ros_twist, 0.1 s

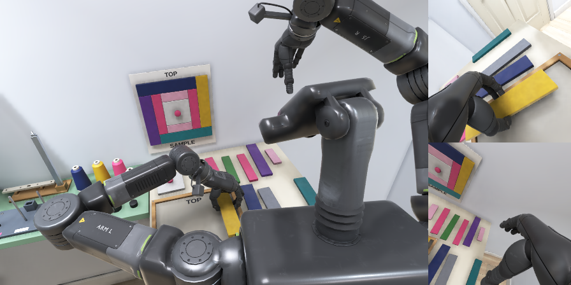R 436 -4 413, 0 -1 -100, 100 0 0, 96, tips 15 -12 123, 21 106 124, 4 106 125, -13 107 122, -28 104 102. L 367 161 47, 0 -1 -100, -18 98 -1, 40, tips 15 -19 124, 24 -73 125, 6 -74 125, -10 -42 56, -22 -42 51. Base. Camera -177 178 640, 84 1 -55, -3 -100 -7

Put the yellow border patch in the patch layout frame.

right_twist: {linear: {x: 0.004, y: -0.002, z: -0.002}, angular: {x: 0.00, y: 0.00, z: 0.00}}
right_gripper: {position: 0.096}
right_thumb: {thumb_x: 0.000, thumb_y: 0.000, thumb_z: 0.000}
right_index: {index_x: 0.000, index_y: 0.000, index_z: 0.000}
right_middle: {middle_x: 0.000, middle_y: 0.000, middle_z: 0.000}
right_ring: {ring_x: 0.000, ring_y: 0.000, ring_z: 0.000}
right_little: {little_x: 0.000, little_y: 0.000, little_z: 0.000}
left_twist: {linear: {x: 0.002, y: 0.008, z: -0.005}, angular: {x: 0.00, y: 0.00, z: 0.00}}
left_gripper: {position: 0.025}
left_thumb: {thumb_x: 0.000, thumb_y: 0.000, thumb_z: 0.000}
left_index: {index_x: 0.000, index_y: 0.000, index_z: 0.000}
left_middle: {middle_x: 0.000, middle_y: 0.000, middle_z: 0.000}
left_ring: {ring_x: 0.000, ring_y: 0.000, ring_z: 0.000}
left_little: {little_x: 0.000, little_y: 0.000, little_z: 0.000}
cmd_vel: {linear: {x: 0.000, y: 0.000}, angular: {z: 0.00}}
